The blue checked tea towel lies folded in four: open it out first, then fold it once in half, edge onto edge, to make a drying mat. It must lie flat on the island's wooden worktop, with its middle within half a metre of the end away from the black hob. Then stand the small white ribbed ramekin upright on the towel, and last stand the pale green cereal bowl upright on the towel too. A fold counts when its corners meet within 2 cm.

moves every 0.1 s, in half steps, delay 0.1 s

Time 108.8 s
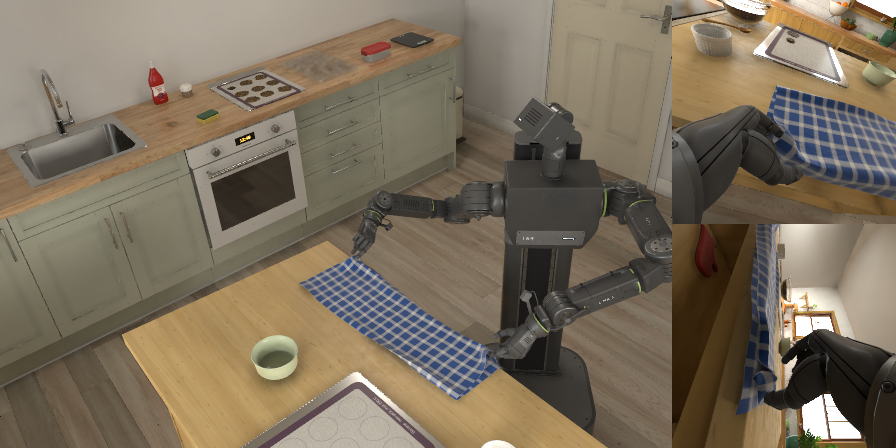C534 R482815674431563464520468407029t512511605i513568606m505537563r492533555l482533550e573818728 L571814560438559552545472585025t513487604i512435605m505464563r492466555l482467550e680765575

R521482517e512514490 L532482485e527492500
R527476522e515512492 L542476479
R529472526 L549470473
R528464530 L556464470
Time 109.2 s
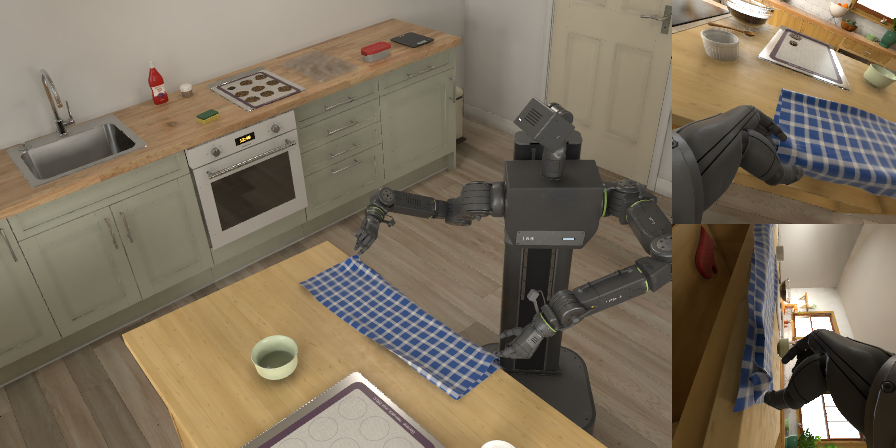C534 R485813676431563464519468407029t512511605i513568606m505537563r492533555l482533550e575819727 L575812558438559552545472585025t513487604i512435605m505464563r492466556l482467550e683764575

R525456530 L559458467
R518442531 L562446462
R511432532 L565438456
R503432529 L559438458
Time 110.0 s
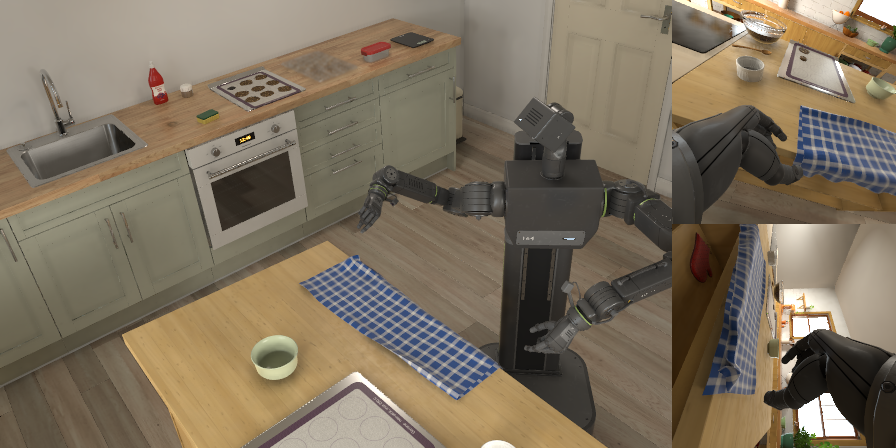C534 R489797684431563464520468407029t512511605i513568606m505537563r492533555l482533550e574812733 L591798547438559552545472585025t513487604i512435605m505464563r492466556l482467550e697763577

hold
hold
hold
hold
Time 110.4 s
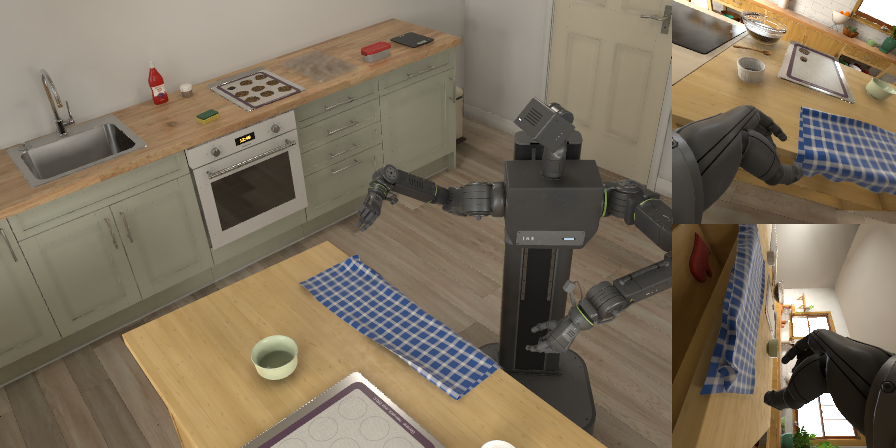C534 R489797684431563464520468407029t512511605i513568606m505537563r492533555l482533550e574812733 L592797546438559552545472585025t513487604i512435605m505464563r492466556l482467550e697763577

hold
R495506488506494501500
R486512470513488500500
R476520450523482498500
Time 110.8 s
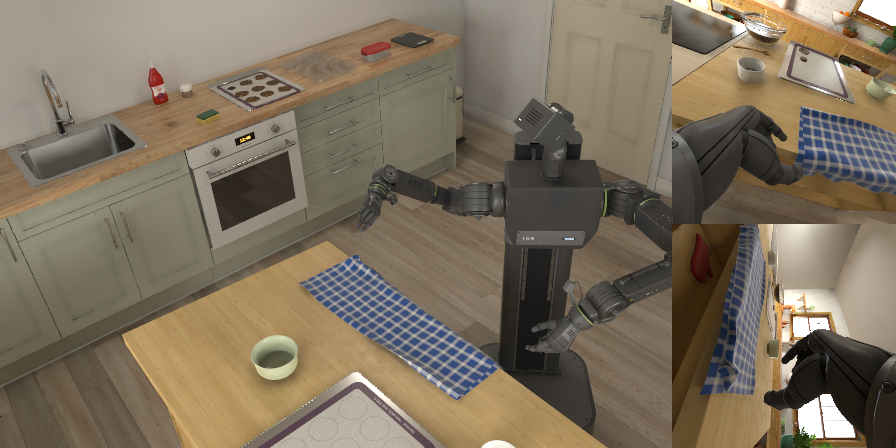C534 R488797684432563464521469407029t512511605i513568606m505537563r492533555l482533550e574812733 L592797546438559552545472585025t513487604i512435605m505464563r492466556l482467550e697763577

R468528435530476497500
R463532423535472497500
R460534419537470498500e402448500
R463538423533470497500
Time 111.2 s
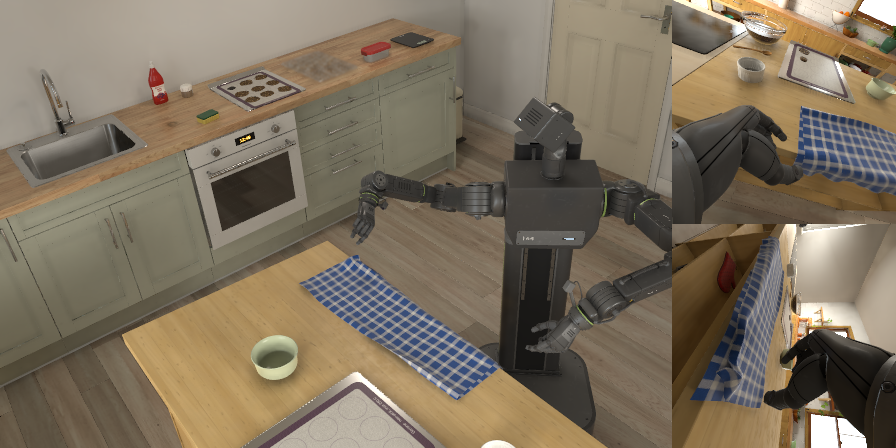C534 R483802673437570466533484407029t512511605i513568606m505537563r492533555l482533550e563807734 L592797546438559552545472585025t513487604i512435605m505464563r492466556l482467550e697763577

R465542431530474499500
R473548446522482500500
R479552462515488501500
R485554477
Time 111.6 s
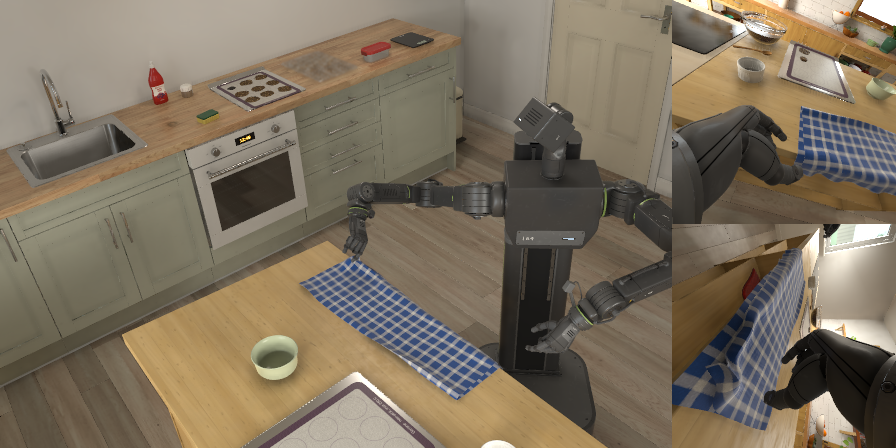C534 R477809663442576469545498411029t512511605i513568606m505537563r492533555l482533550e549801732 L591797546438559552545472585025t513487604i512435605m505464563r492466556l482467550e697763577

R488552487
R493544492
R496534496
R499522497500500500500
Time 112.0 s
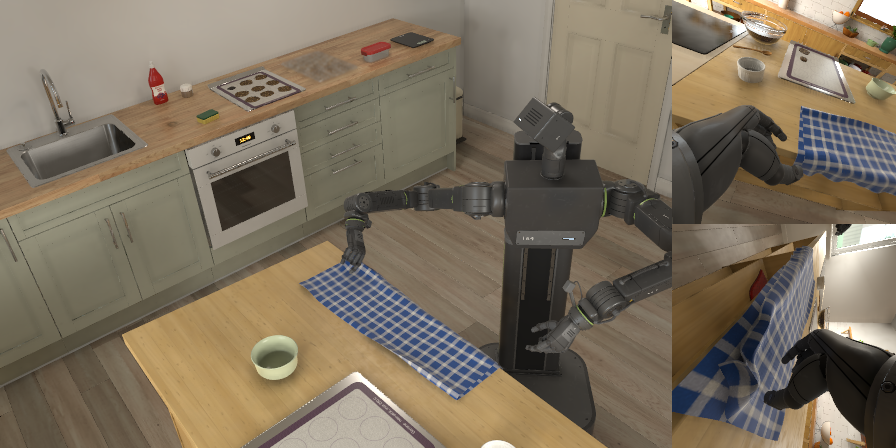C534 R475817660443576470547500411029t512511605i513568606m505537563r492533555l482533550e547803730 L592797546438559552545472585025t513487604i512435605m505464563r492466556l482467550e698763577

hold
hold
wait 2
R501500503
R501504503
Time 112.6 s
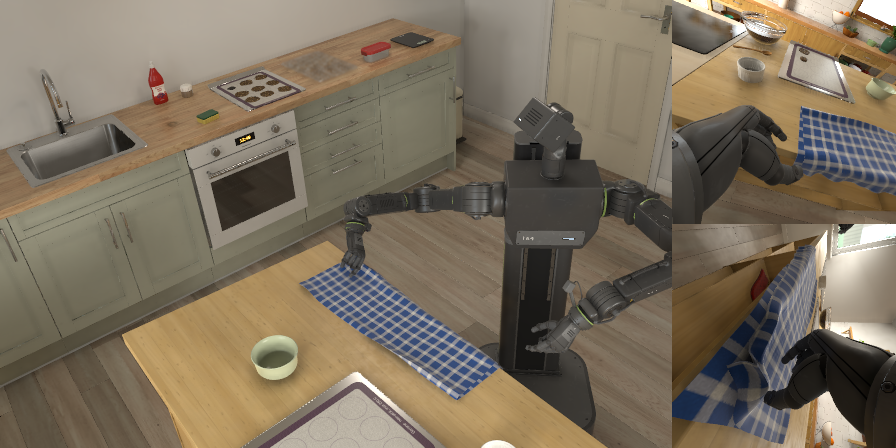C534 R475820660443576470546500411029t512511605i513568606m505537563r492533555l482533550e547804729 L592797546438559552545472585025t513487604i512435605m505464563r492466556l482467550e697763577

R501506503
R504510502
R504510502
R504512502
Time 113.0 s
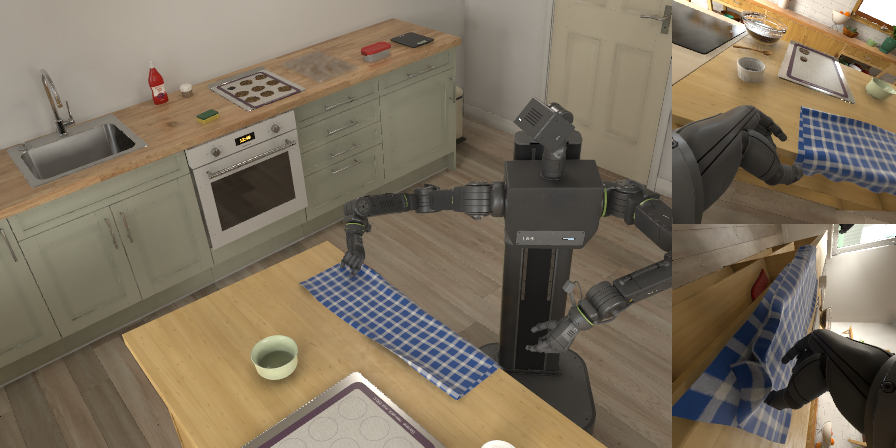C534 R475821660443576470546500411029t512511605i513568606m505537563r492533555l482533550e548805729 L592797546438559552545472585025t513487604i512435605m505464563r492466556l482467550e697763577

R502510501
R502510501
R502498501
hold
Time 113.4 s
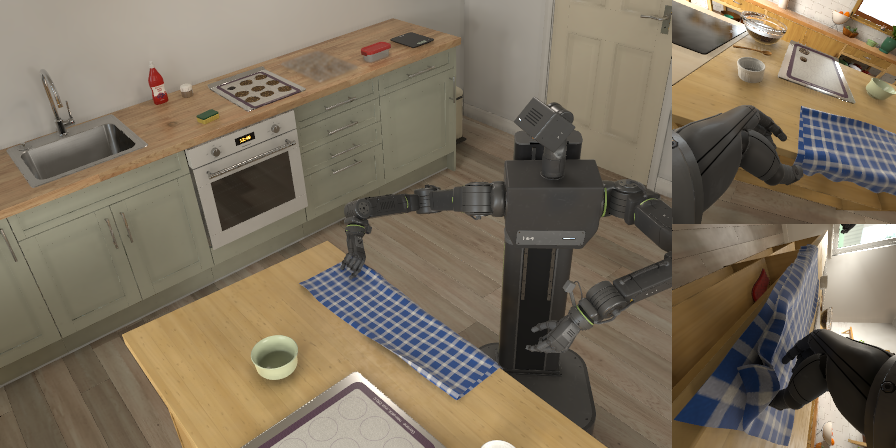C534 R475822660443576470546500411029t511511605i512568606m505537563r492533555l482533550e548805729 L592797546438559552545472585025t513487604i512435605m505464563r492466556l482467550e697763577

Rt502500500i501500500
hold
Rt502500499i501500499
hold
hold
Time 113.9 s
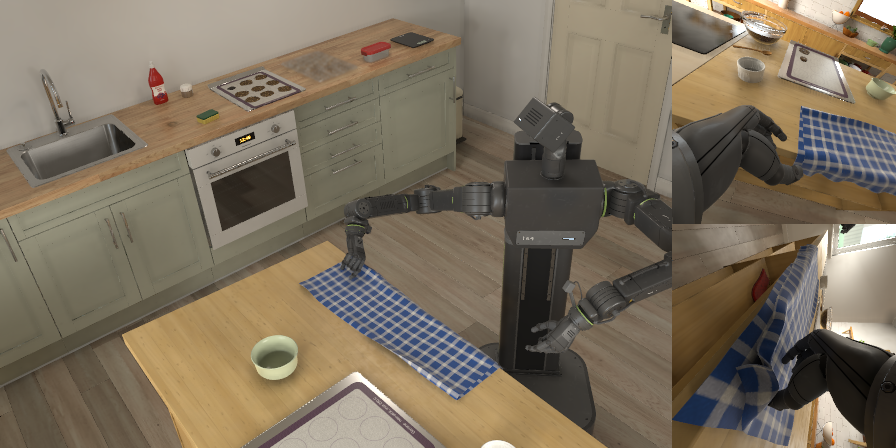C534 R475822660443576470546500411029t512511604i513568605m505537563r492533555l482533550e548805729 L592797546438559552545472585025t513487604i512435605m505464563r492466556l482467550e697763577

R502498501
R501498498
R502496492i500500501
R502498483t501501501
R503498477
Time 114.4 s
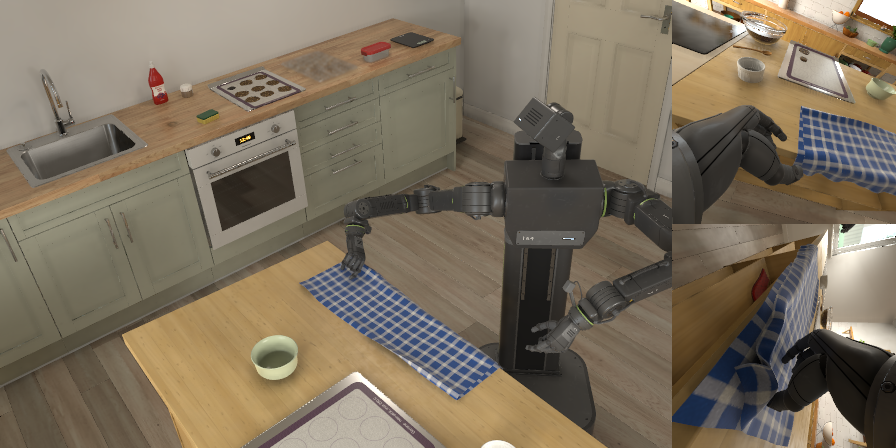C534 R475822659443576470546500411029t513511604i513568605m505537563r492533555l482533550e548805729 L592797546438559552545472585025t513487604i512435605m505464563r492466556l482467550e697763577

R503498472t500501501e488512485
R503498472e486520479
R503498472i499500500e487524478
R503498477e488516480
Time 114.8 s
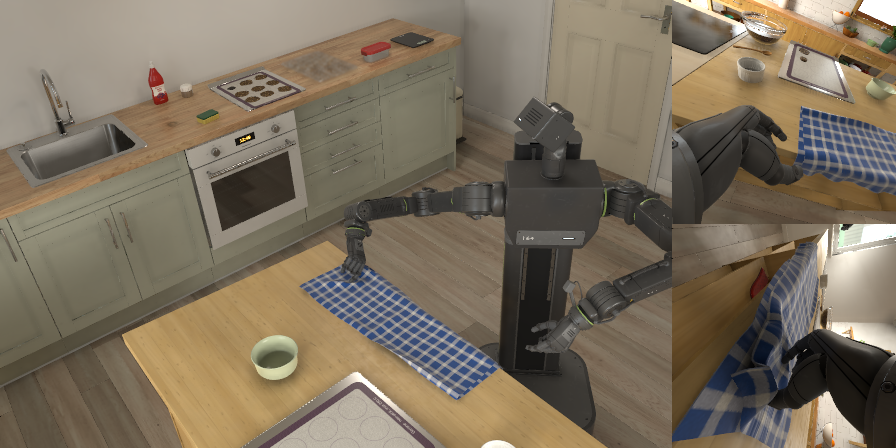C534 R475822655443576470547500411029t513511605i513567606m505537563r492533555l482533550e546807727 L592797546438559552545472585025t513487604i512435605m505464563r492466556l482467550e697763577

R502498479t500501500
hold
Rt499501499
hold
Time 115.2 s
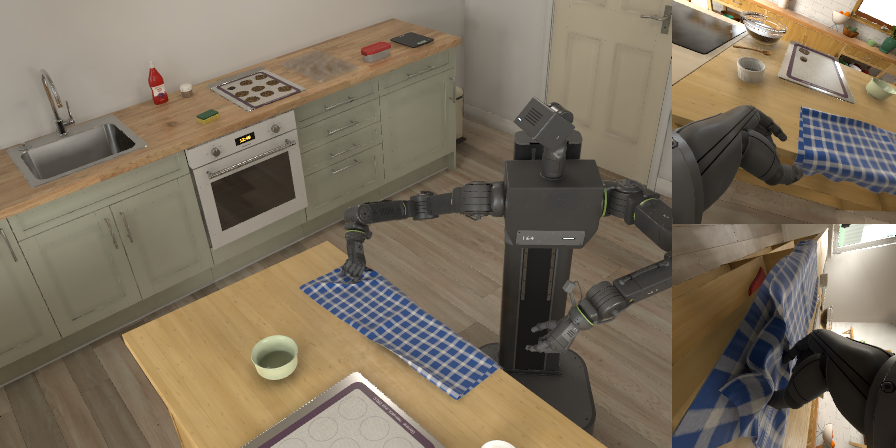C534 R475822651443576470546500411029t513511605i512567606m505537563r492533555l482533550e544809725 L592797546438559552545472585025t513487604i512435605m505464563r492466556l482467550e697763577

hold
Rt500499500
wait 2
R503488504
R504478506498500499500
R505468512495506497500
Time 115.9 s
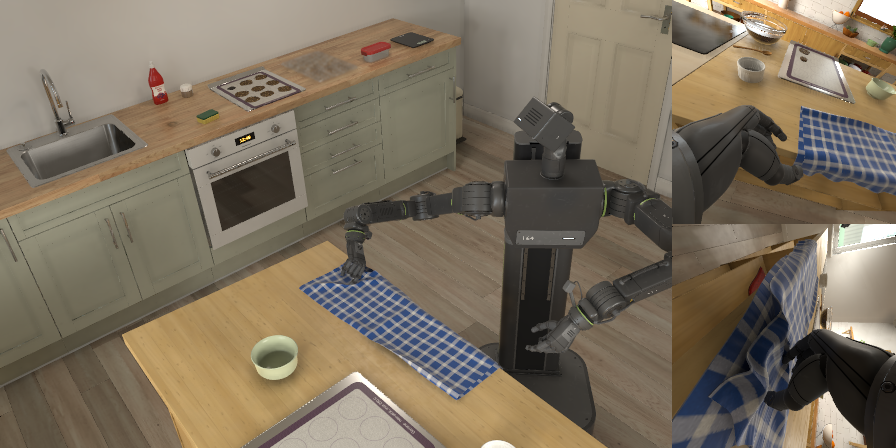C534 R475821651443576470546500411029t512511604i512567606m505537563r492533555l482533550e544809725 L592797546438559552545472585025t513487604i512435605m505464563r492466556l482467550e698763577

R508462515491510495500
R512466522485518490500
R513470527478526487500
R516478530472532484500
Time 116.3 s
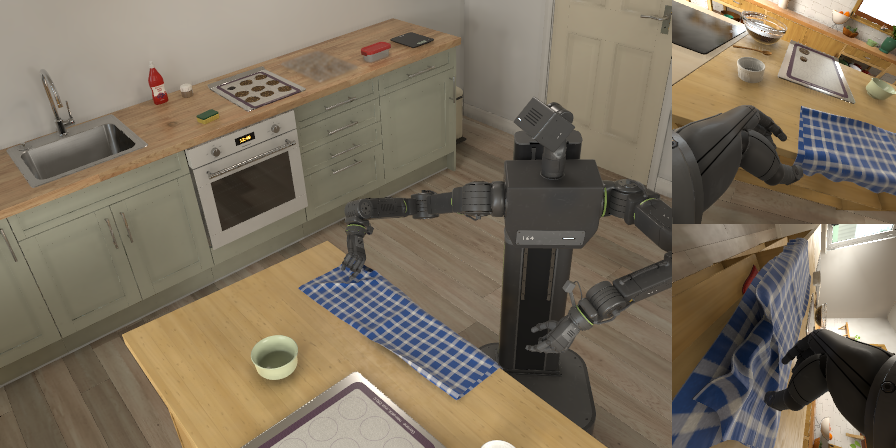C534 R476816653443577470542495410029t512511604i512567606m505537563r492533555l482533550e545808726 L592797546438559552545472585025t513487604i512435605m505464563r492466556l482467550e698763577

R516480530471534483500
R518486531471534483500
R518486531471534483500
R516494530474530485500
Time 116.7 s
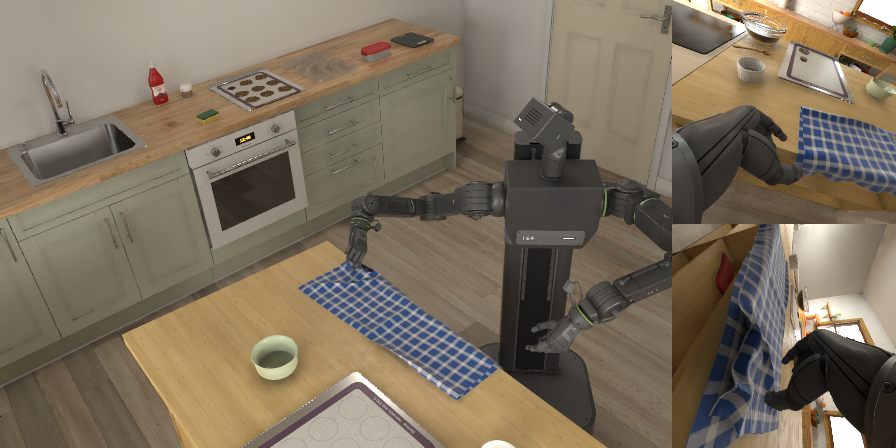C534 R478813658445577468525478406029t512511604i512567606m505537563r492533555l482533550e553812727 L592797546438559552545472585025t513487604i512435605m505464563r492466556l482467550e697763577

R514498530477526488500
R512504524484518492500
R511506519
R507506513
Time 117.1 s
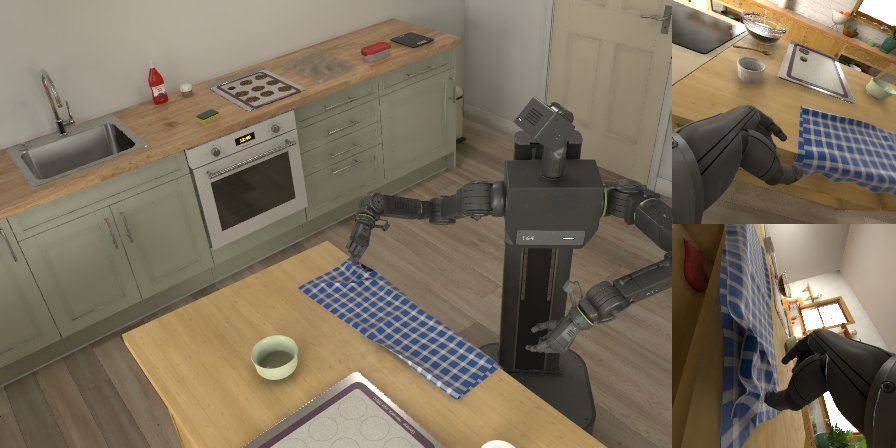C534 R480813662445577466509465407029t512511604i512567606m505537563r492533555l482533550e560817726 L592797546438559552545472585025t513487604i512435605m505464563r492466556l482467550e697763577

R505504507498502499500
hold
hold
hold
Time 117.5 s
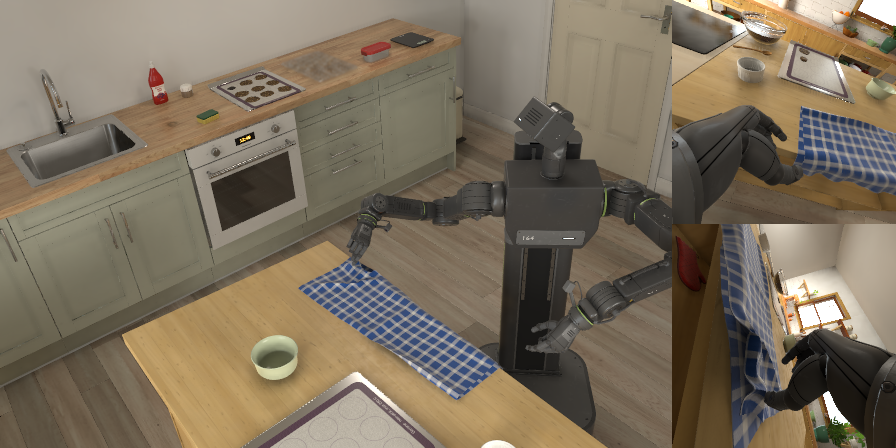C534 R481814663446577466506463407029t512511604i512567606m505537563r492533555l482533550e563818726 L592797546438559552545472585025t513487604i512435605m505464563r492466556l482467550e697763577

hold
R500502504
R499506506
R498508508
R498510508
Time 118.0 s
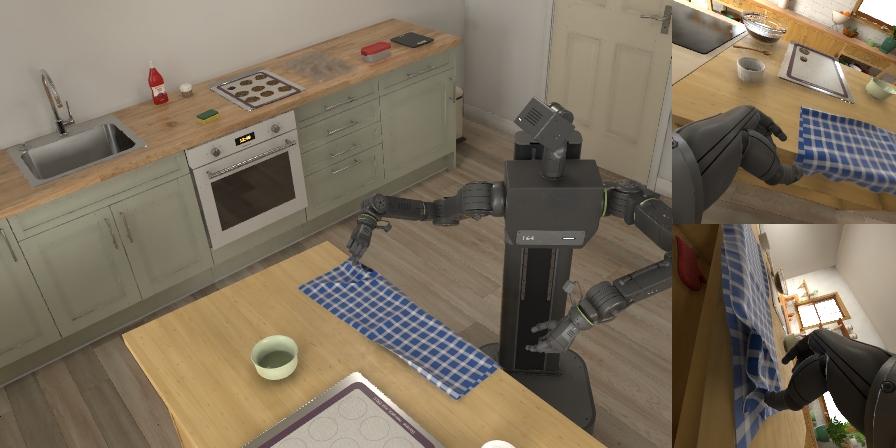C534 R481814664446577466506463407029t512511604i512567606m505537563r492533555l482533550e563818726 L592797546438559552545472585025t513487604i512435605m505464563r492466556l482467550e697763577

R499510506
R497512505
R497512505
R499510506
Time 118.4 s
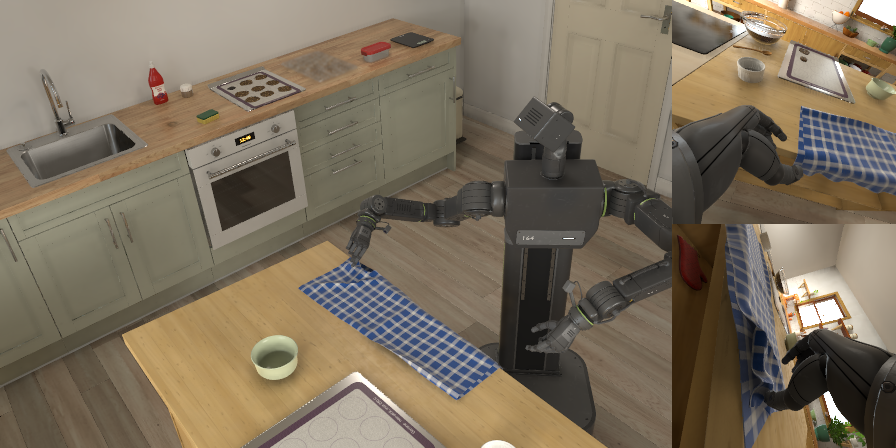C534 R480816664446577466506463407029t512511604i512567606m505537563r492533555l482533550e563818726 L592797546438559552545472585025t513487604i512435605m505464563r492466556l482467550e697763577

R499510506
R499510506
R500510504
R500510504
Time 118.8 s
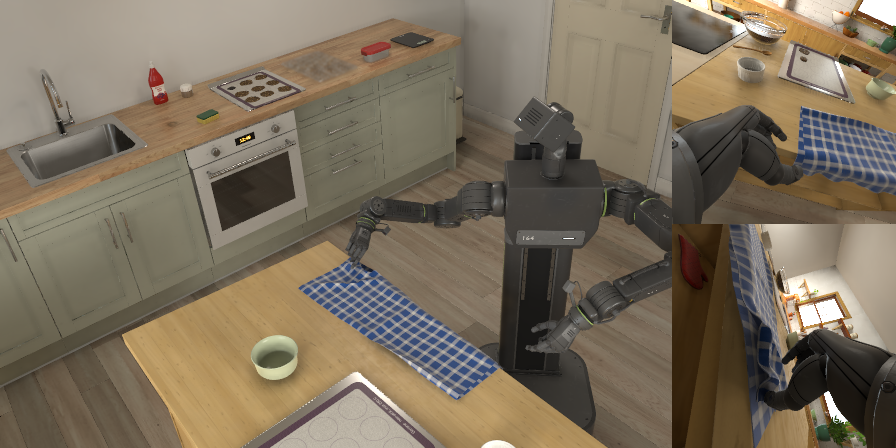C534 R479818665446577466506463407029t512511604i512567606m505537563r492533555l482533550e564819725 L592797546438559552545472585025t513487604i512435605m505464563r492466556l482467550e697763577

R501510503
R501510503
R502498501
Rt502498501
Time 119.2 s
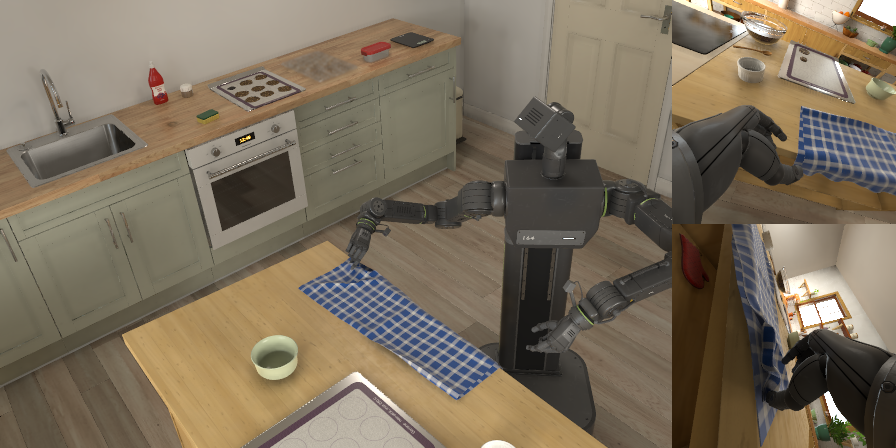C534 R479819665445576466506463407027t510513604i512567606m505537563r492533555l482533550e564820725 L592797546438559552545472585025t513487604i512435605m505464563r492466556l482467550e697763577

R499496502t503497501
Rt503498501
Rt503498500
hold
Rt503497500
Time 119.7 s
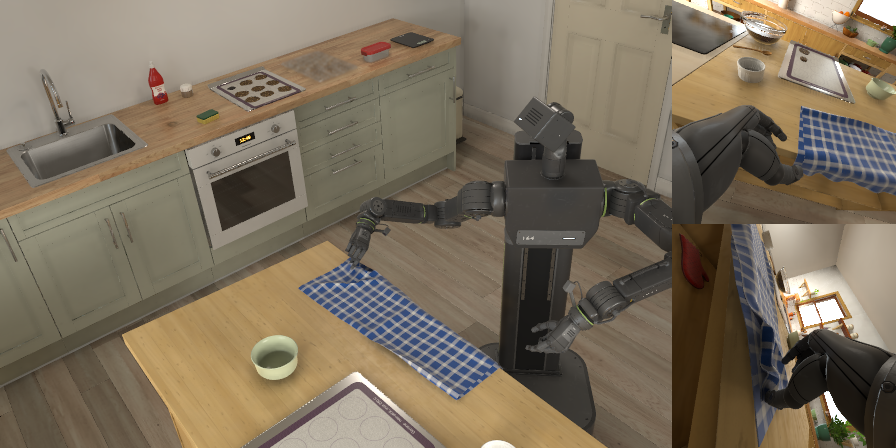C534 R479819665446577466506463407027t512512604i512567606m505537563r492533555l482533550e564819725 L592797546438559552545472585025t513487604i512435605m505464563r492466556l482467550e697763577

R501500503
R499498506
R497498510
R495500515t502496500
R490500520t502496500
R488500523
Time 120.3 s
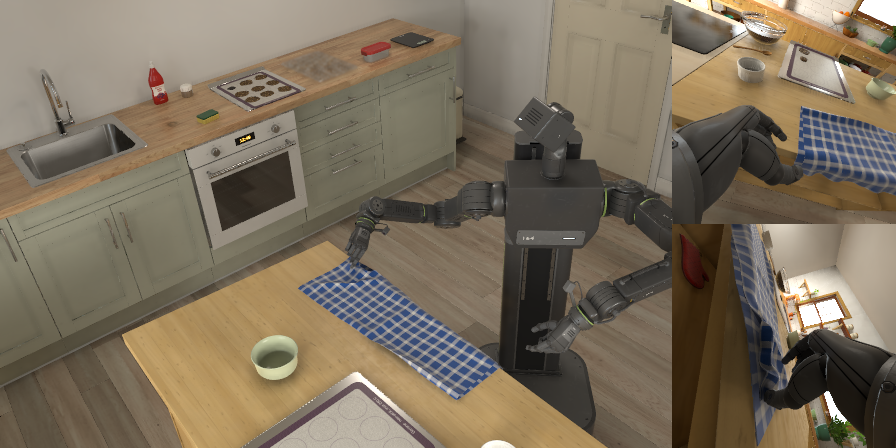C534 R479819666446577466506463407028t513512605i512567606m505537563r492533555l482533550e564819725 L592797546438559552545472585025t513487604i512435605m505464563r492466556l482467550e697763577

R488500523t501496500
R488500523
R492500521
R494500517t500496500
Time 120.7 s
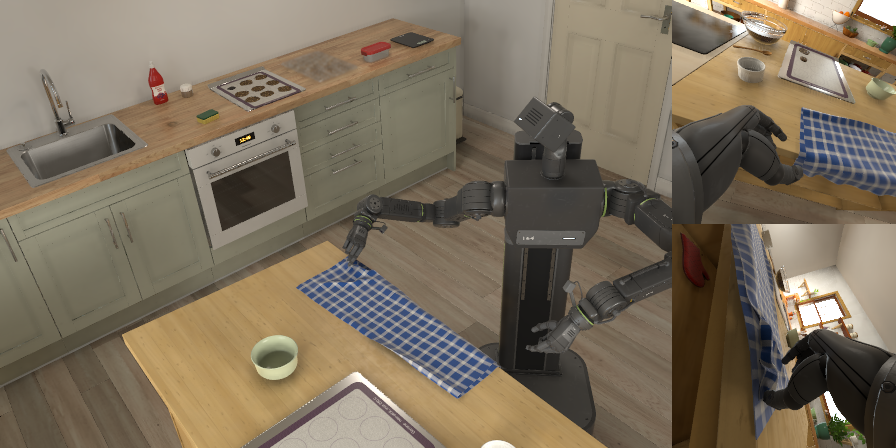C534 R477819670446577466506463407028t514511604i512567606m505537563r492533555l482533550e563819725 L592797546438559552545472585025t513487604i512435605m505464563r492466556l482467550e697763577

hold
hold
hold
Rt500497501
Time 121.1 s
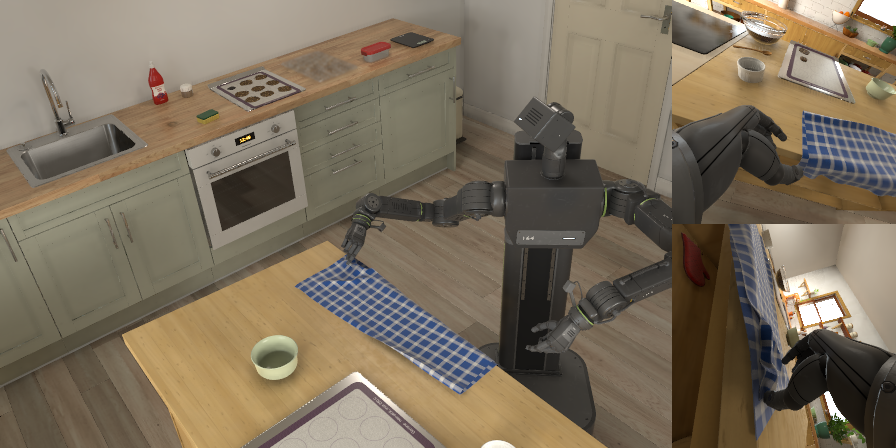C534 R476819671446577466506463407029t513511604i512567606m505537563r492533555l482533550e562818726 L592797546438559552545472585025t513487604i512435605m505464563r492466556l482467550e697763577

hold
hold
Rt500497500
R499500502
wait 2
Rt500497499
Li500499500
Lt515493500i501491500m500500506r500500502
Rt500498500 Lt537475493i503473495m498488529r499499517l500502505
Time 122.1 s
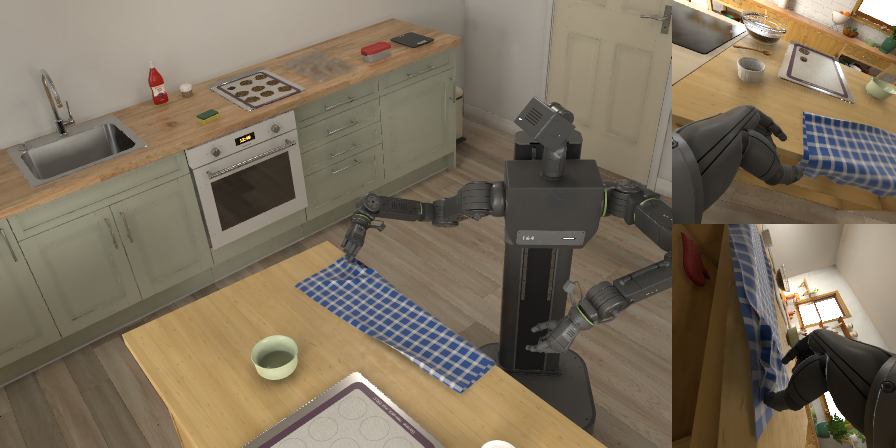C534 R476819672446577466506463407030t513510604i512567606m505537563r492533555l482533550e562818726 L592797546438559552545472585026t513487604i512434605m505464563r492466556l482467550e697763577

Rt500499500 Lt543456479i506457485m498450542r496473542l496493526
Lt527445466i507461481m498415518r494429535l489463536
Lt497447463i507474482m500426495r494416506l481435517
Lt487467476i504489490m501460483r497445487l487440495
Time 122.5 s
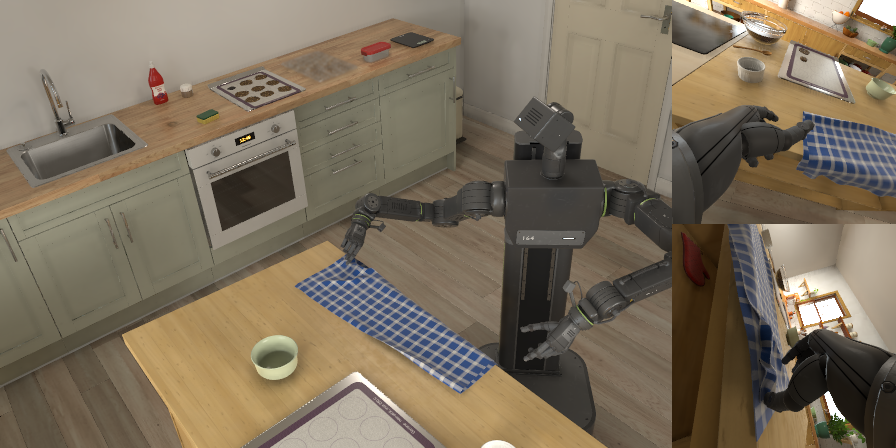C534 R476819672446577466506463407030t512510604i512567606m505537563r492533555l482533550e562818726 L592797546438559552545472585030t560446586i518393593m502415607r488439600l479459578e697763577

Rt500500501 Lt489486490i502494494m501488491r500481488l494467486
Lt494496498m501494494r500492493l501491493
L501500503498500499500t498498499m500495495r500495495l501496496
L497504505492504498500m500497497r500496496
